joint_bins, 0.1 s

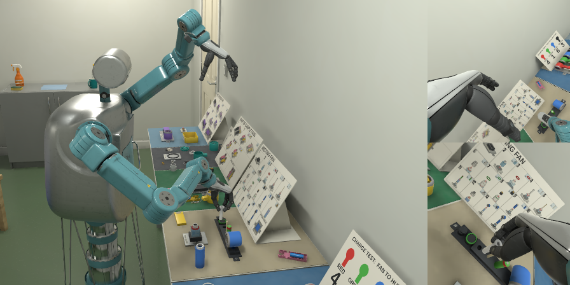R joints 55 17 -70 98 22 -78 55, 491 -6 111, 0 -1 -100, 96 29 0, 6, tips 15 36 124, 23 56 126, 6 57 125. L joints 129 0 -59 61 71 -115 55, 465 7 636, 0 0 -100, -100 0 0, 96, tips 15 12 123, 21 -106 124, 4 -106 125. Torso joints 362. Base. Camera 440 -1494 920, 1 94 -34, 100 0 2

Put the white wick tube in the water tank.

125 138 129 147 128 121 130 0 128 129 128 128 128 128 128 127 128 128 128 128 128 128 128 128 255 128 128 128 128 128 128 128 128 128 128 128 128 128
